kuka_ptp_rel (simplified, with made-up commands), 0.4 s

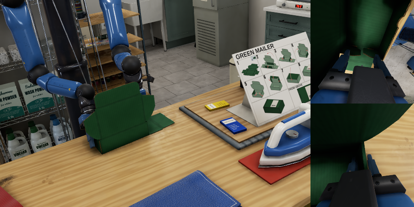R joints -25 -1 91 -30 -57 23, 544 -103 938, 68 -15 -72, 7 -96 27, 33. L joints -14 15 90 0 -106 -72, 508 105 982, 0 0 -100, -100 -6 0, 74. Torso joints 830. Base. Camera 1638 -348 1624, -81 38 -44, 47 87 -11

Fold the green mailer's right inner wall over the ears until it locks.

R: PTP_REL {A1 -0.12, A2 -0.44, A3 2.65, A4 0.67, A5 -1.87, A6 -1.25}
R: GRIP(30.6)
L: PTP_REL {A1 -0.05, A2 -0.24, A3 0.43, A4 -0.02, A5 -0.11, A6 0.05}
L: GRIP(73.6)
